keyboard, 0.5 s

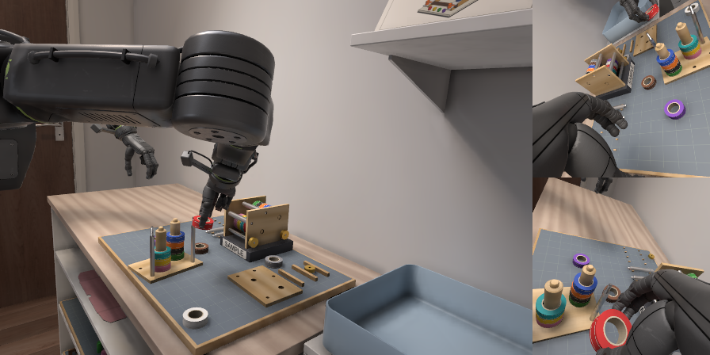R -121 244 730, -27 96 -3, -8 1 100, 38, tips 13 11 104, 20 62 105, 5 61 105, -8 36 47, -18 35 43. L -358 211 1009, 0 100 0, -96 0 27, 53, tips 12 -6 104, 20 -72 105, 6 -72 105, -8 -34 56, -18 -33 50. Base. Camera 401, 1 20 98, 100 -6 0

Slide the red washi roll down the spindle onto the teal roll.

R> a72 w15 i2 q18 l4 x15 L> x1
